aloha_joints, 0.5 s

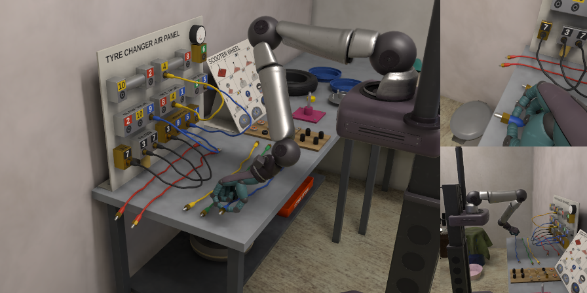R joints -4 88 37 116 10 -67 -7, 381 310 845, 6 46 -88, 100 -2 6, 2, tips 18 34 106, 18 57 108, 7 44 66, -9 40 58, -21 40 53. Torso joints 844. Base. Camera -173 1310 1616, 44 -78 -45, -87 -50 1
[-0.069, 1.533, 0.639, 2.022, 0.177, -1.177, -0.120, 0.02, 0.018, 0.034, 0.106, 0.018, 0.057, 0.108, 0.007, 0.044, 0.066, -0.009, 0.040, 0.058, -0.021, 0.040, 0.053, 0.844, 0.000, 0.000, 0.000]

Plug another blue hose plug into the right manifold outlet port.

[0.024, 1.239, 0.823, 2.197, 0.479, -1.282, -0.164, 0.00, 0.019, 0.047, 0.100, 0.021, 0.044, 0.100, 0.007, 0.045, 0.062, -0.010, 0.042, 0.056, -0.021, 0.041, 0.052, 0.846, 0.000, 0.000, 0.000]
